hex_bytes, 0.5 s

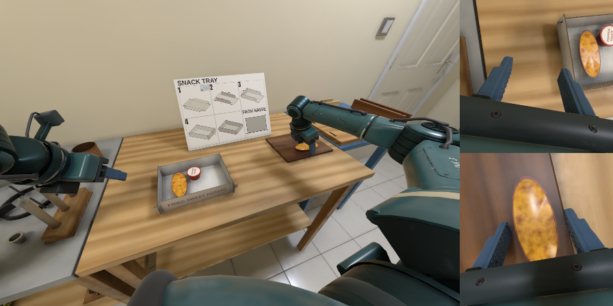R 329 386 536, 45 88 13, 28 0 -96, 70. L -298 274 257, 0 82 57, 100 0 -1, 60. Base. Camera 418, 0 62 79, 100 0 0

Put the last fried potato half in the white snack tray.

8027F58068008008009A1800800800800800800757800800800
